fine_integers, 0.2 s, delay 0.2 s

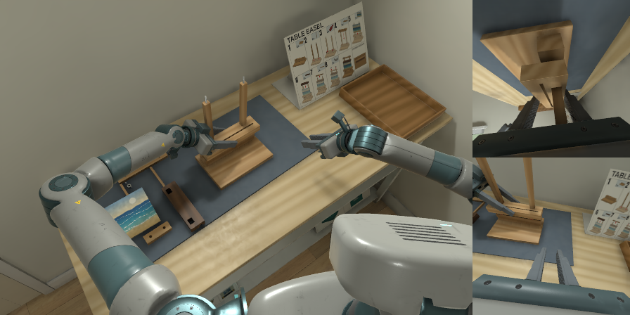R 653 -142 171, 60 34 -72, 50 -86 1, 26. L 743 122 117, 39 -68 -62, 87 50 -1, 61. Base. Camera 9 172 1061, 56 -6 -82, -12 -99 -1
65262,-14244,17067,-26580,-7188,-10679,2640,74301,12211,11673,11520,19937,-5676,6065,0,0,0

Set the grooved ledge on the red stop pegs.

65273,-14255,17054,-26576,-7194,-10678,2640,74313,12156,11645,11525,19944,-5680,7665,-1,-2,1
